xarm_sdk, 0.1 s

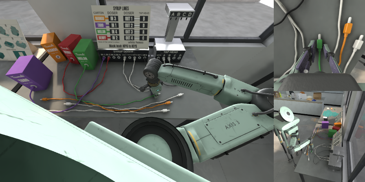R 558 48 23, 15 -16 -98, -72 -69 0, 25. Base. Head 24 57. Camera 220 29 547, 50 22 -84, 41 -91 0
arm.set_servo_cartesian([558.3, 47.6, 23.3, 179.8, -12.5, -46.0])
arm.set_gripper_position(178)
base.move(0.0, 0.0, 0.0)
head.move(24.0, 56.9)

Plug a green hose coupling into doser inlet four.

arm.set_servo_cartesian([558.3, 47.5, 23.4, 179.8, -12.5, -46.1])
arm.set_gripper_position(65)
base.move(0.0, -0.1, 0.0)
head.move(24.1, 56.8)
